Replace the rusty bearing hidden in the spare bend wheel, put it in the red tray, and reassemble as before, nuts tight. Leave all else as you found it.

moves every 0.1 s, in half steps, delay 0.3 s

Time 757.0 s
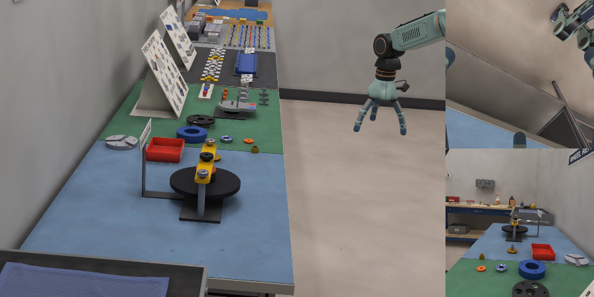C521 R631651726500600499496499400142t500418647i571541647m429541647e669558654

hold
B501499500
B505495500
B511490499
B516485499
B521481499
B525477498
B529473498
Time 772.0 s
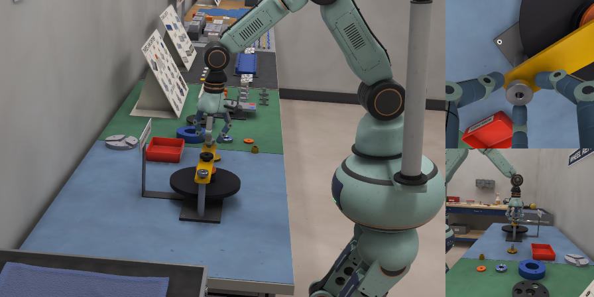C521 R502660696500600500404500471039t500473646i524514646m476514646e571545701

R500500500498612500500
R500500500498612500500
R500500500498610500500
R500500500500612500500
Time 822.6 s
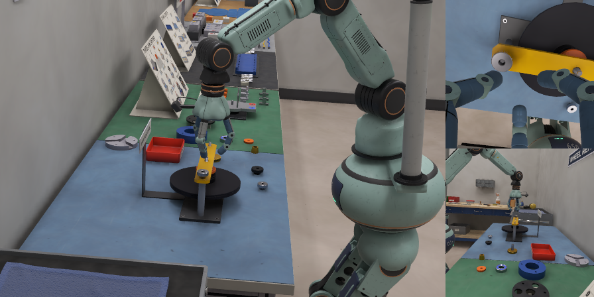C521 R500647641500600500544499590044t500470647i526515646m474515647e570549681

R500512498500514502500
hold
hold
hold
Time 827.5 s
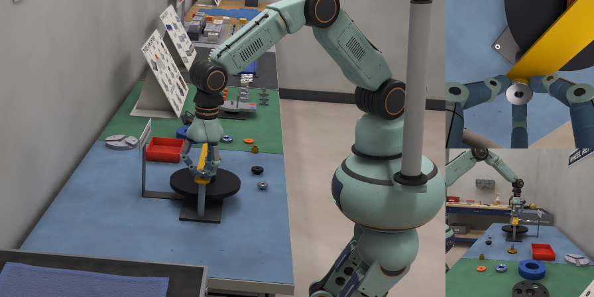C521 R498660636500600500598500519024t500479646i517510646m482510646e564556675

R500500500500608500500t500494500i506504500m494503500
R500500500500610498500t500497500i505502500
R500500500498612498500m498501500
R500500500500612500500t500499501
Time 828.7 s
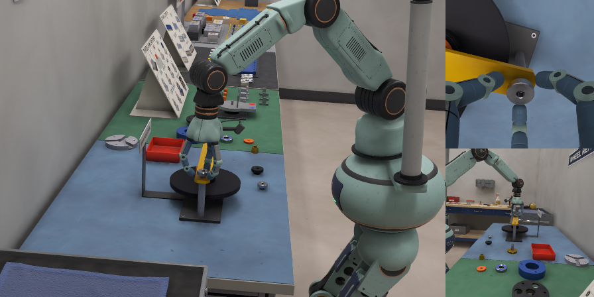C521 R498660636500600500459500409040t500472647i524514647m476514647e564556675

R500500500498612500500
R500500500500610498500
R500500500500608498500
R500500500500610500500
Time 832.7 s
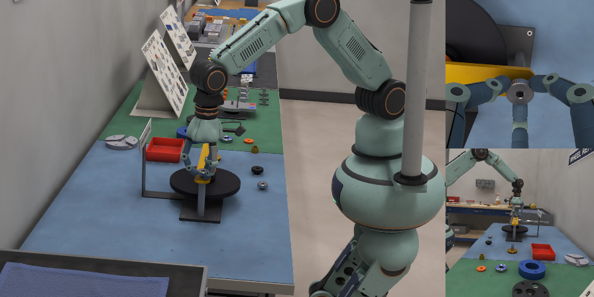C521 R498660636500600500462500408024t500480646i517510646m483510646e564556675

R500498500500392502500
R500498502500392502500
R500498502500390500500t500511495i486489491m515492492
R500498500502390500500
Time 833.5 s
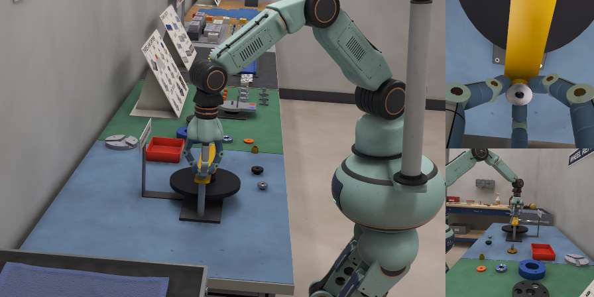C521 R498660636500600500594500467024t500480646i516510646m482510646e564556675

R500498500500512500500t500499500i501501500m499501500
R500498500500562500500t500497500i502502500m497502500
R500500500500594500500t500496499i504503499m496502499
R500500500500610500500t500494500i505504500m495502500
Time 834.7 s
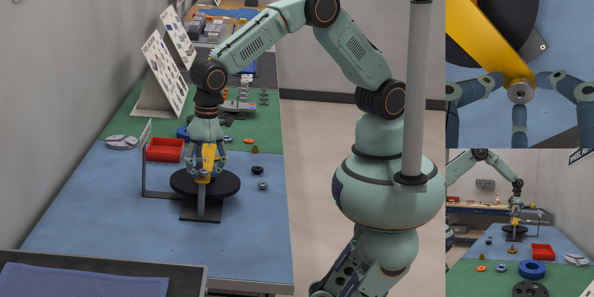C521 R498660636500600500520500402040t500472647i524514647m476513646e564556675

R500500500500612500500
R500500500498610500500
R500500500498610500500
R500500500500612500500
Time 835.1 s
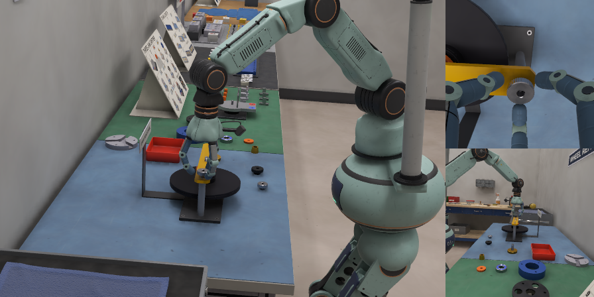C521 R498660636500600500441500419040t500472647i524514647m476514646e564556675

R500500500500612498500
R500500500498610498500
R500500500498612500500
R500500500500612500500
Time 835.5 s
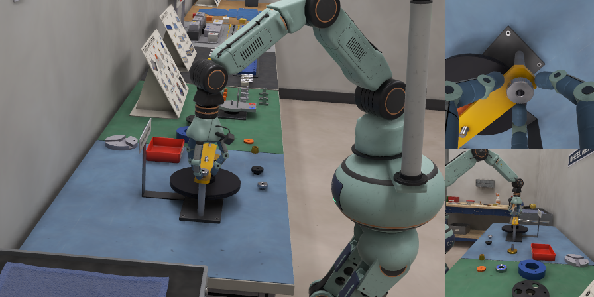C521 R498660636500600500401500489040t500472647i524514647m476514646e564556675

R500500500500612500500
R500500500500612500500
R500500500498610500500t500505500i496497500m504498500
R500500500498610500500
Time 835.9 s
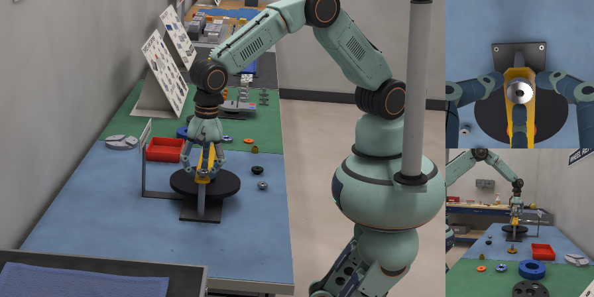C521 R498660636500600500425500566040t500472647i524514647m476514646e564556675

R500500502500612498500t500505500i495497500
R500500500500610498500t500505500i495498500m504498500
R500500500500604500500t500501500m504498500
R500500500500580500500t500501499i498499499m501500500
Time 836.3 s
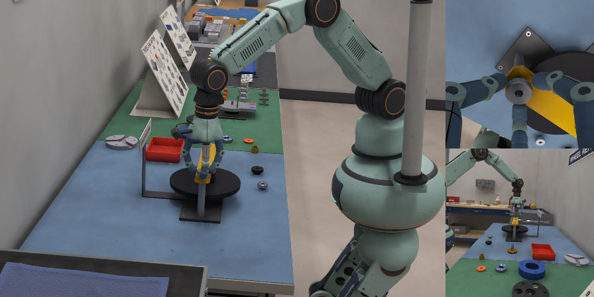C521 R498660636500600500499500600032t500476647i521511647m479512646e564556675

R500500500500550500500t500506497i493496496m506496497
R500500500500524500500t500512495i487493493m511492494
Rt500513495i485492492m514490492
Rt500512495
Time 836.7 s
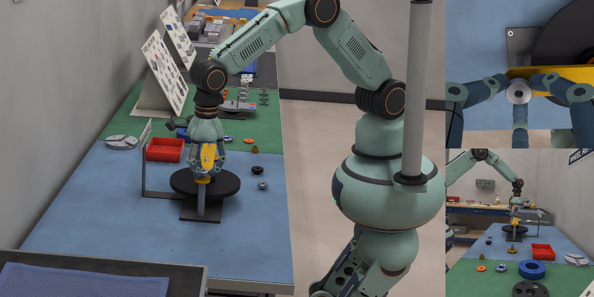C521 R498660636500600500562500579028t500477647i518510647m481512647e564556675

R500498500500500500500m513489493
R500498500500494500500
R500498500500456500500
R500498500500414500500
R502498500500396502500
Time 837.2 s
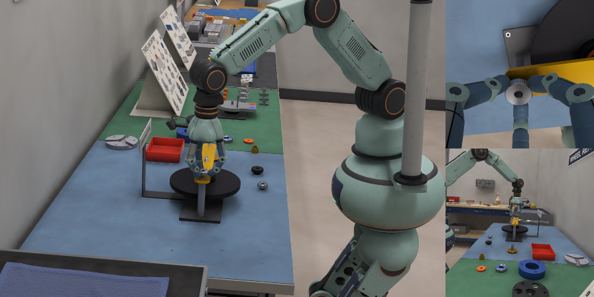C521 R498660636500600500566500575024t500479646i516509646m483512646e564556675

R502498500500390502500
R502498500502390500500
R502498500502392500500
R502498502500392500500
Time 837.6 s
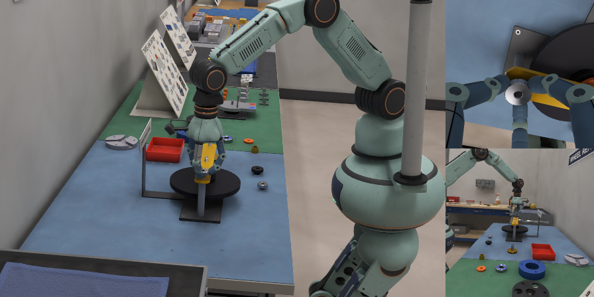C521 R497660636500600500520500598024t500479646i516510646m482511646e564556675

R502498502500394500500i487491493m513489492
R502498502500392500500
R502498502500392500500
R502498502502390502500
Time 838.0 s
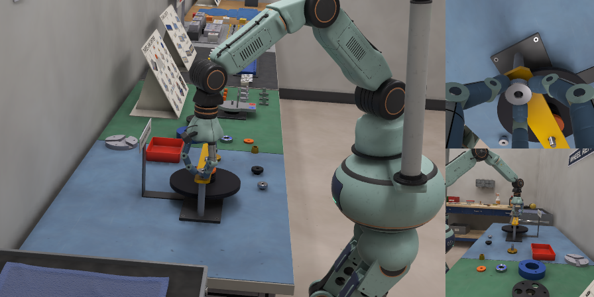C521 R497660636500600500442500581024t500479646i516510646m482511646e564556675

R503498503502392502500
R501498504502392500500
R501498504500392500500
R501498504500392500500m512488493
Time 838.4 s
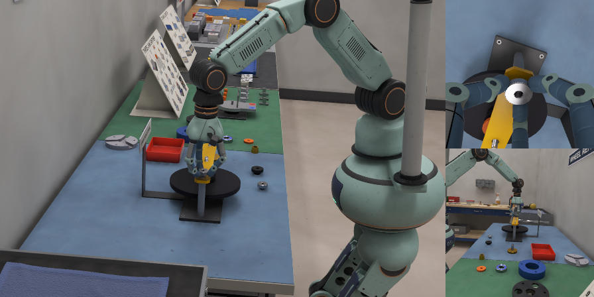C521 R498660636500600500401500514024t500479646i516510646m483511646e564556675

R501498504502390500500
R501498504502392502500
R499498504500392502500
R499498504500392500500
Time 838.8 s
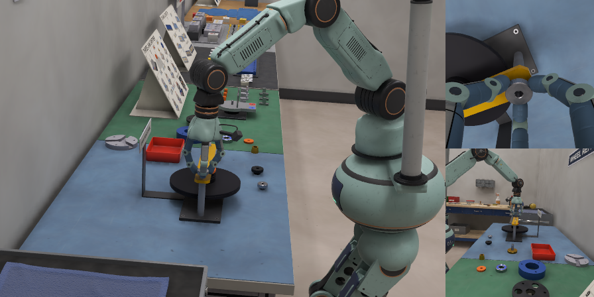C521 R498660636500600499422500438024t500479646i517510646m482511646e564556675

R499498504502392500500
R498498502502392502500
R498498502500392502500
R497498503500390500500i488490493m513488492
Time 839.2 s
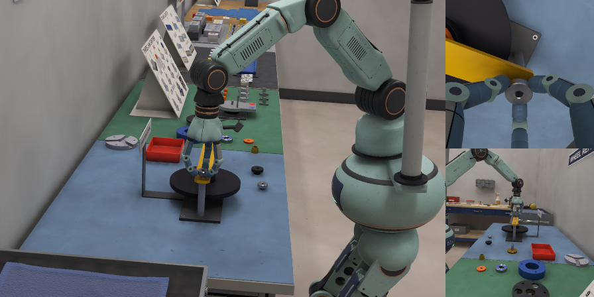C521 R498660636500600499491500400024t500479646i516510646m482510646e564556675

R497498503500392500500
R496498501500392502500
R498498500500392502500
R498498500500390502500
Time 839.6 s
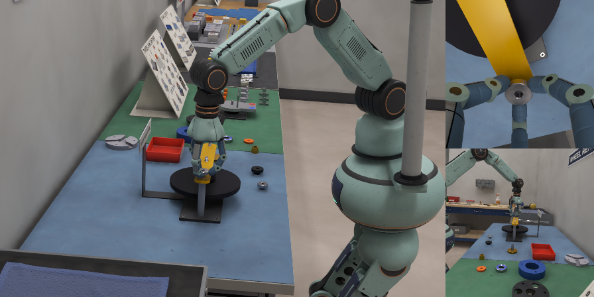C521 R498660636500600500566500425024t500479646i516510646m481510646e564556675

R498498500500402502500t500509496i491493495m511491494
R498498500500452500500t500503499i497497499m504497498
R498498498500512500500t500499500i501501500m499501500
R498500498500562500500t500497500i503502500m497501500
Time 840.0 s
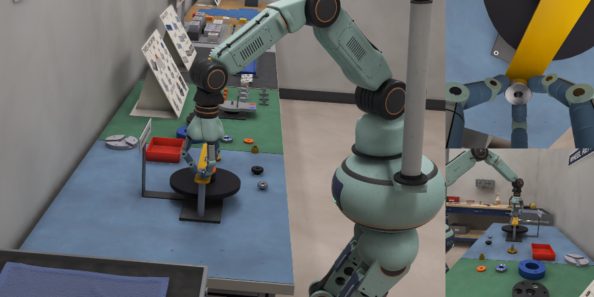C521 R498660636500600500600500497024t500479646i516510646m481510646e564556675

R500500500500594500500t500495500i504502500m496502500
R500500500500608500500t500495500i506504500m495502500
R500500500500612500500i505503500m497502500
R500500500500610498500t500498500
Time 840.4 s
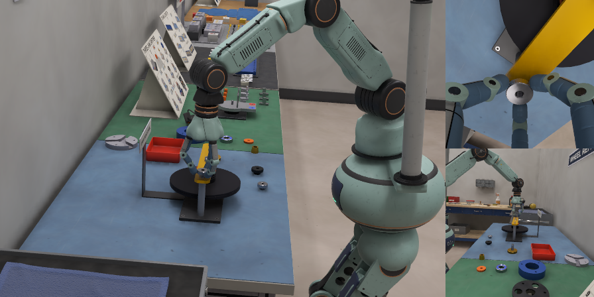C521 R498659636500600500600500498028t500478646i518511646m480511646e564556675

R500500500498608498500
R500500500498610500500
R500500500500610500500
R500500500500610498500
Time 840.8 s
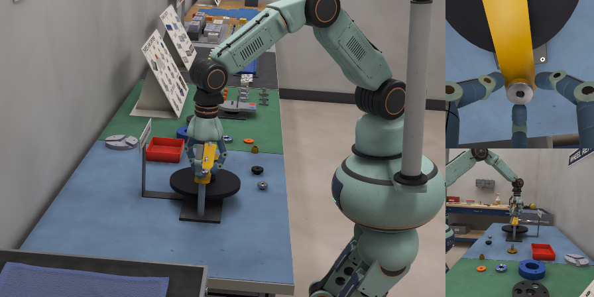C521 R498659636500600500567500425039t500473646i524514646m476513646e564556675

R500500500500610498500
R500500500500608500500
R500500500500610500500t500504500i496498500m504498500
R500500500498610500500
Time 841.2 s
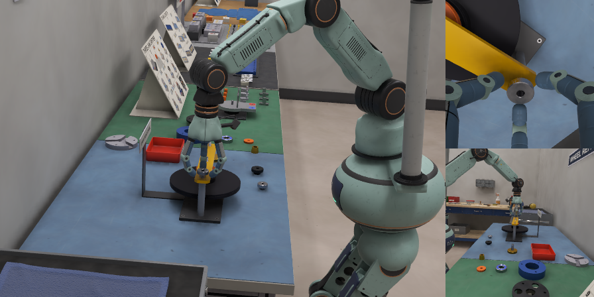C521 R498659636500600500490500400040t500472646i524514646m476514646e564556675

R500500500498610500500t500504500i496498500m504498500
R500500500500610498500t500504500i496497500m504498500
R500500500500606498500t500504500m504498500
R500500500500580500500t500501500m502499500
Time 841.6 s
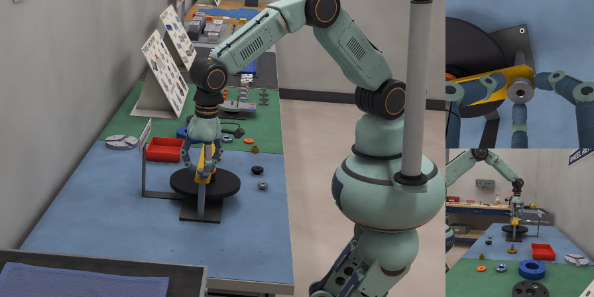C521 R498660636500600500421500439034t500475646i522513646m478512646e564556675

R500500500500550500500t500505498i493496497m507496497
R500500500498524500500t500510495i487493493m512493493
Rt500512495i484492492m514491492
Rt500511495i485493492
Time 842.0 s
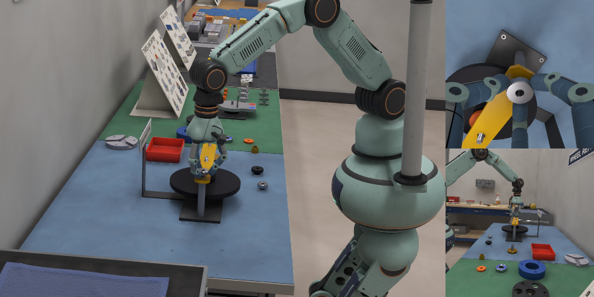C521 R498660636500600500400500508027t500478647i519511647m482511647e564556675

Rt500506497i490496495m508494496
R500498500500492500500
R500498502502456500500i490496496
R500498502502416502500
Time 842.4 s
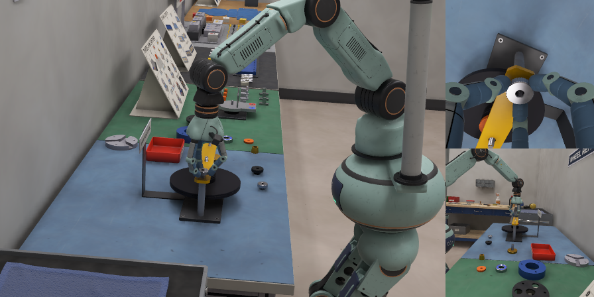C521 R498660636500600499402500519024t500480646i518509646m483510645e564556675

R500498500500398502500t500507497i490495495m509495495
R500498502500394500500t500509496i489493494m511494494
R500498502502394500500t500510496i487492493m513494493
R500496502502394500500m514493493
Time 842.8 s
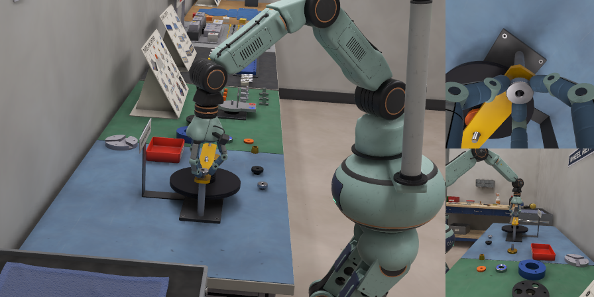C521 R498660636500600500401500487024t500479645i517511646m483509646e564556675

R500496502500394500500i486491493
R500496502500394500500
R500496502500396502500
R500496500500396502500
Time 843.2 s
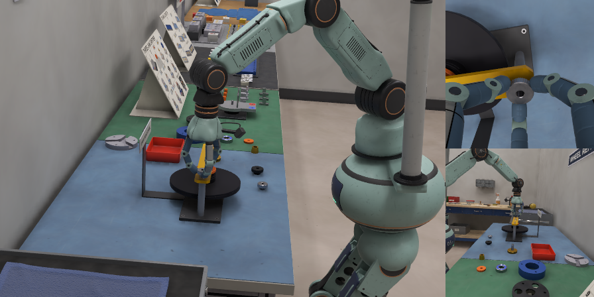C521 R498660636500600500440500420024t500480645i517511646m483510645e564556675

R500496500502394500500
R500496502502394500500
R500496502500394502500
R500494502500394502500
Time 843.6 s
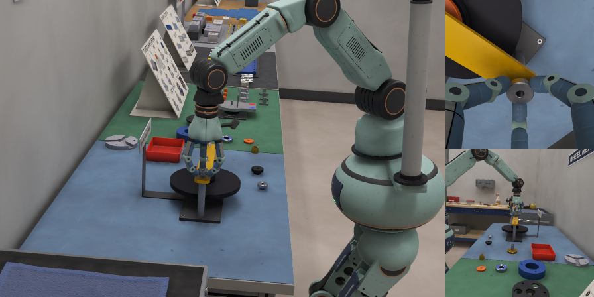C521 R498659636500600500515500401024t500480645i517511646m482510646e564556675

R500494502500394500500i488490493m515493493
R500496500500394500500
R500500500500394500500
R500500500500400502500
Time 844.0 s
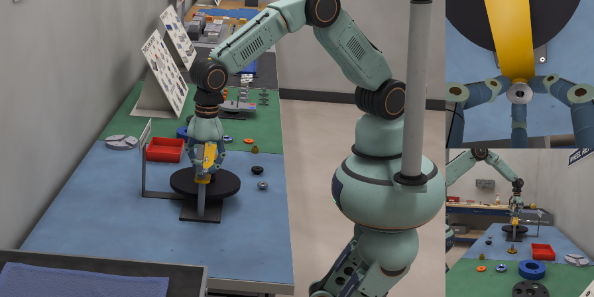C521 R498659636500600500581500442024t500480645i517511646m482509646e564556675

R500500502500440502500
R500500500500478500500
Rt500508496i489494494m512495494
Rt500506498i491495496m509496496
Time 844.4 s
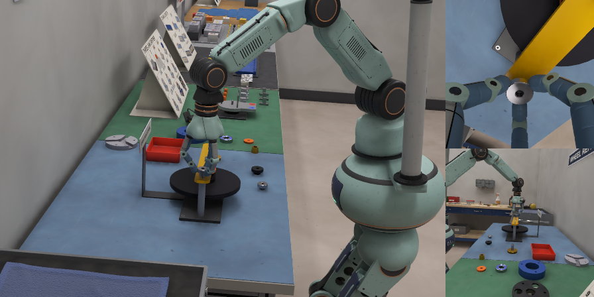C521 R498659636500600500599500515024t500480646i517510646m483510646e565556675

R500496502
R500484502
R502474502500504500500t500507497
R515470501500516500500
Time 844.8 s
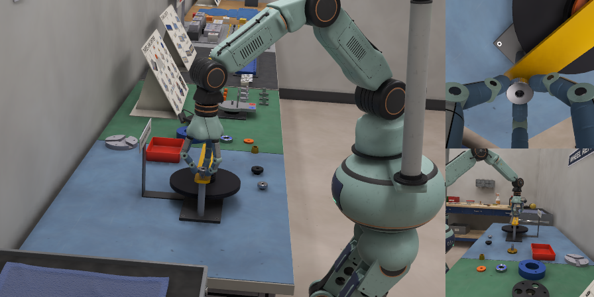C521 R498659636500600500597500525024t500480646i518510646m483510646e564556675

R529478502500530500500
R546498502500544500500i490495495m510495495
R560524503502552500500t500509496i488494494m511494494
R573542504500556498500t500510495i487493493m513493493
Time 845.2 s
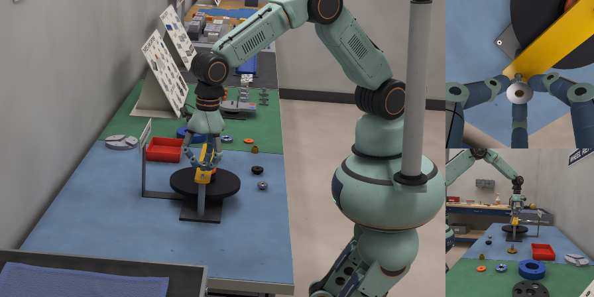C521 R499654637500600500598500520024t500479646i518510646m483510646e567554676

R579554505500556498500t500511495i486492493
R581562506500556500500
R577562505500556500500t500510496
R571560504500556498500
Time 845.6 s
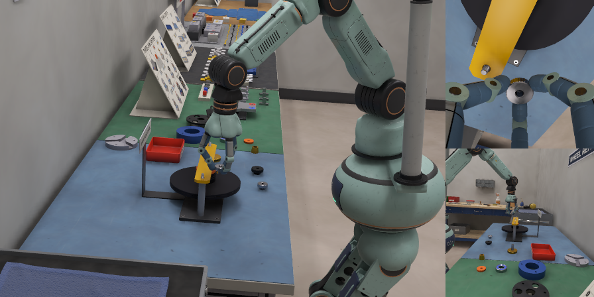C521 R511658637500600500599500483024t500480646i518510646m483510645e573548678

R560556503500556498500
R552552503500556498500
R542548503500554498500
R531546503500552500500
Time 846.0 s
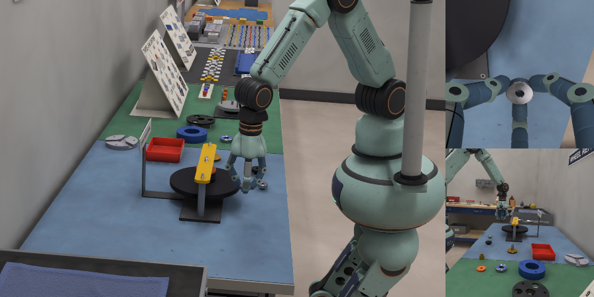C521 R528671638500600500583500444024t500480646i517510646m483510645e576547676

R523542501500544500500
R513536501500528500500
R504530501500512500500
R502522500
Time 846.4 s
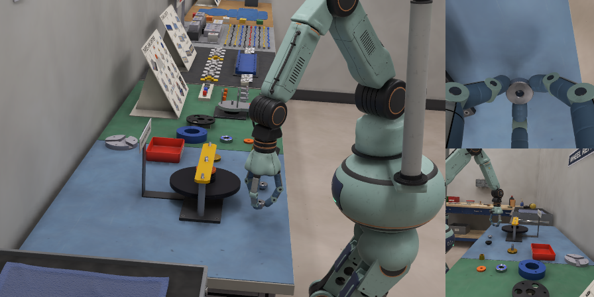C521 R537682639500600500554500416024t500480646i517510646m483510645e575549673

R500514500
R500508500
hold
R500500500
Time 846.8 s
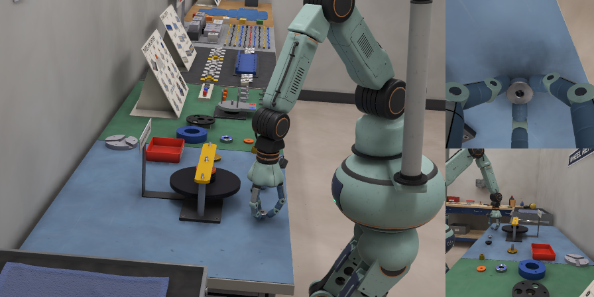C521 R539689639500600501543500410024t500480646i517510646m483510645e572552670

hold
Rt500508497i489494495m510494495
R500498500t500503499i496498499m503498499
R500496500t500499500i501500500m499501500
Rt500497500i503501500m498502500
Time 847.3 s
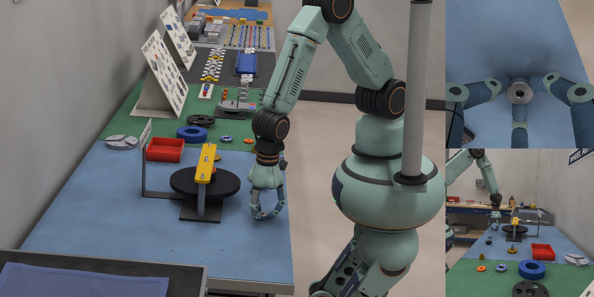C521 R539690639500600500543500410024t500480646i517510646m483510645e572553670

Rt500495500i504502500m496502500
Rt500493500i506504500m493504500
hold
hold
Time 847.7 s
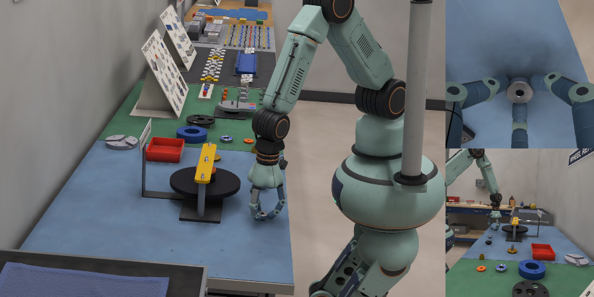C521 R539689639500600500543500410029t500477646i520511646m481511646e572552670

R500486500
R498470500500504500500t500493501i506504501m494504501
R493454506498518500500t500486501i513507501m488507501
R482442512498534500500i511507500
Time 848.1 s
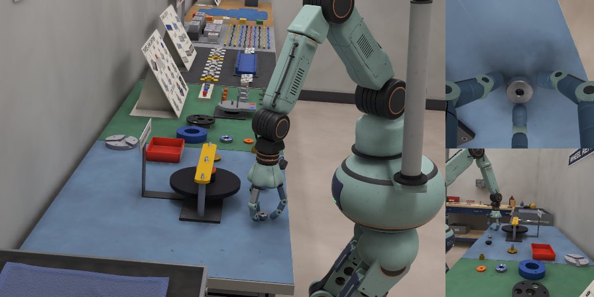C521 R539689639500600500543500410042t500471646i525514646m475514646e572552670

R466434522500558498500
R452428531500580498500
R441430538500588500500
R436434541500590500500i501500500
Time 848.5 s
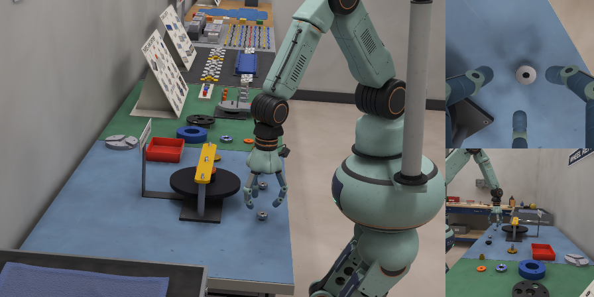C521 R536678641500600500526500403067t500458647i536521647m465521647e576547675

R432442544500590498500
R429448547500590498500
R423456550502590500500
R423466550502590500500
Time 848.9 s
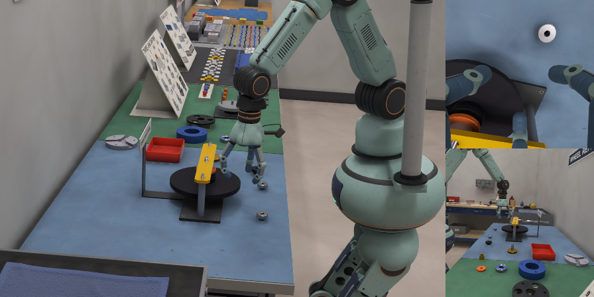C521 R524664649500600499461499408070t500457647i537522647m463521647e579543683

R428478545500588500500
R436490541500586500500
R446506535500576502500
R461522525500562502500
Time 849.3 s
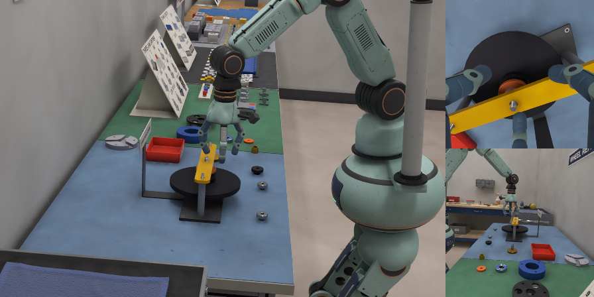C521 R507655660501600499412500453070t500457647i538522647m463521647e575544688

R478534513500536502500
R493542504
R498538500500502500500
R500526500
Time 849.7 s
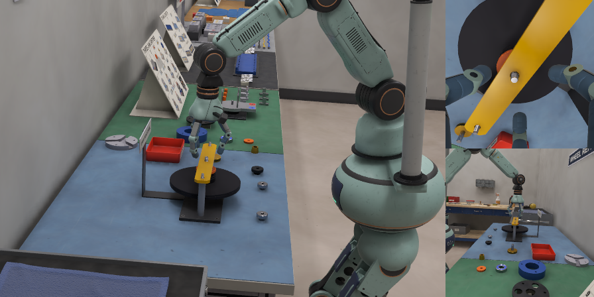C521 R497657666500600500400500503070t500457647i538522647m463521647e568548690

R500512500
hold
hold
R502504500t500506500i495497500m505497500
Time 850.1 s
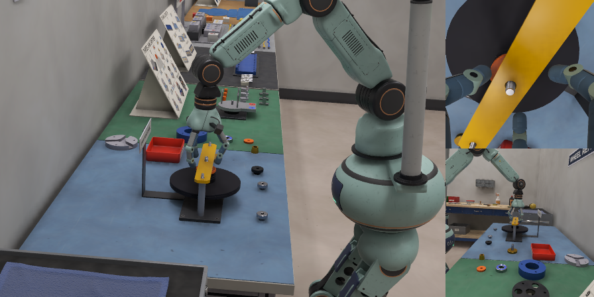C521 R497664667500600500400500506070t500457647i538522647m463521647e565551689

R502508500t500513500i490494500m511494500
Ri490494500
R500502500t500503499i497498499m503498499
Rt500506497i494496497m506496497
Rt500511495i489492495m511492494
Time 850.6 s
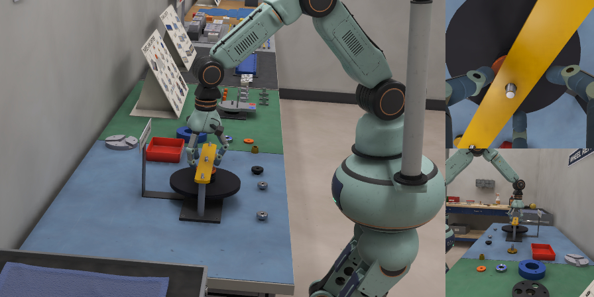C521 R497665666500600500400500506060t500463647i533519647m467519647e564552689

Rt500513496i489492496m511492495
Rt500517496i490491497m510491497
Rt500517495i494491498m506491498
R500498500t500515496m504490498
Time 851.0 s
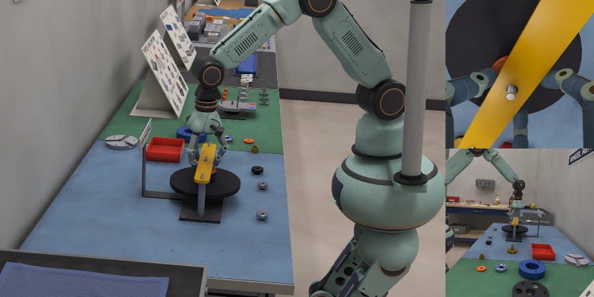C521 R497665666500600500400500506048t500465646i526516645m475516645e564552689

R500490500i496490497
R500478500
R500472500i497489497m503489497
R500472500
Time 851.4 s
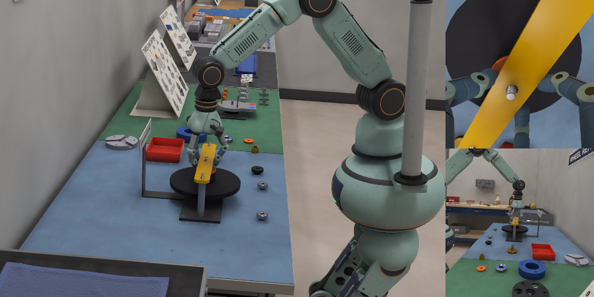C521 R497665666500600500400500506043t500465647i522516645m478516644e564552689

R500482500
Rt500516495i498489498m502489498
hold
hold
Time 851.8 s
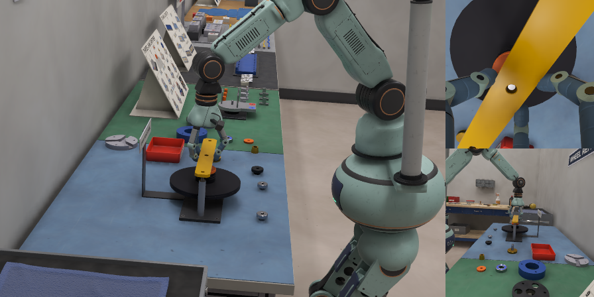C521 R497660666500600500400500506044t500464647i523515645m478515644e566550689

R500484500i498489498m501488498
R502468500
R512460499i499489498m500488498
R526466498
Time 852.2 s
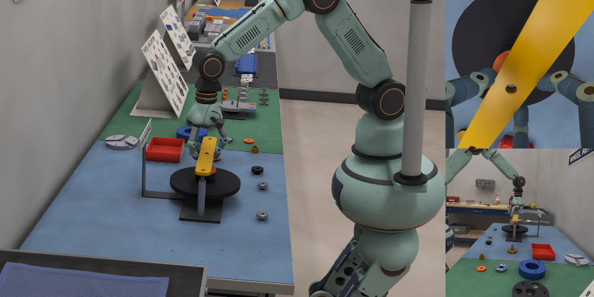C521 R497660666500600500400500506044t500464647i523515645m478515645e567550689

R549486497
R569508497
R583528496
R589540494
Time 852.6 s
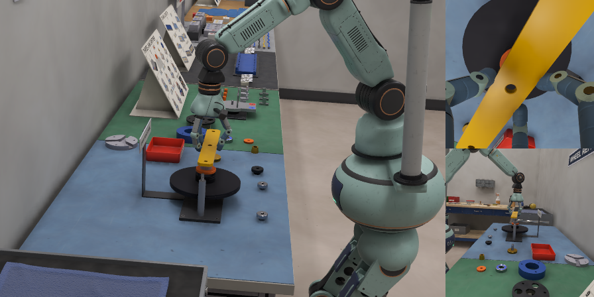C521 R499653666500600499400500506044t500464647i523514645m477514645e571546691

R591548496
R587550497
R579554496
R569556495
